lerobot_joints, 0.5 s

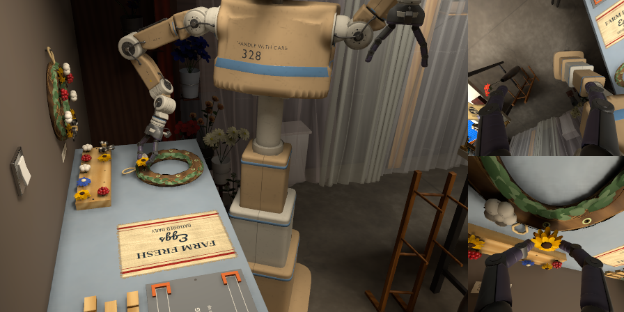R joints 1 74 -94 112 44 -47 2, 157 -477 934, 43 -25 -87, 51 86 0, 40, tips 0 -28 146, 0 29 146. L joints -2 146 25 110 -79 58 -139, 273 384 1442, 0 0 -100, 0 -100 0, 126, tips 0 75 146, 0 -74 147. Torso joints 749. Base. Camera 1487 226 1719, -86 -21 -46, -25 97 3
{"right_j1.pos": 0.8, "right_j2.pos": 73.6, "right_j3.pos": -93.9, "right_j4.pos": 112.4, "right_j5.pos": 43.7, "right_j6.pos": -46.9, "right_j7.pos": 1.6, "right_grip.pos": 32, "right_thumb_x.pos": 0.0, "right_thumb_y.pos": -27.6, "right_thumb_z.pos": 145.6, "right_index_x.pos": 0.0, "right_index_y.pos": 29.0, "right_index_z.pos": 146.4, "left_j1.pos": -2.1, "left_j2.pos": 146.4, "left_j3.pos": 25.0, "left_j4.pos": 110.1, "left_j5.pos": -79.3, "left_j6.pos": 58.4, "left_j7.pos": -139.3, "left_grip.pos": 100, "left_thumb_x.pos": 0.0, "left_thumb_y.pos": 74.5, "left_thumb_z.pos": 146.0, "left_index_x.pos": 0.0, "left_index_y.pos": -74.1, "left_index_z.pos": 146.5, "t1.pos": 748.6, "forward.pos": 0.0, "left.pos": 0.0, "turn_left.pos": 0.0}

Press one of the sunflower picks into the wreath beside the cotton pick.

{"right_j1.pos": 0.5, "right_j2.pos": 68.6, "right_j3.pos": -93.2, "right_j4.pos": 104.3, "right_j5.pos": 40.9, "right_j6.pos": -44.9, "right_j7.pos": 4.9, "right_grip.pos": 20, "right_thumb_x.pos": 0.0, "right_thumb_y.pos": 3.8, "right_thumb_z.pos": 131.9, "right_index_x.pos": 0.0, "right_index_y.pos": -16.0, "right_index_z.pos": 123.6, "left_j1.pos": -2.1, "left_j2.pos": 146.4, "left_j3.pos": 25.0, "left_j4.pos": 110.1, "left_j5.pos": -79.3, "left_j6.pos": 58.4, "left_j7.pos": -139.3, "left_grip.pos": 100, "left_thumb_x.pos": 0.0, "left_thumb_y.pos": 74.5, "left_thumb_z.pos": 146.0, "left_index_x.pos": 0.0, "left_index_y.pos": -74.1, "left_index_z.pos": 146.5, "t1.pos": 748.6, "forward.pos": 0.0, "left.pos": 0.0, "turn_left.pos": 0.0}
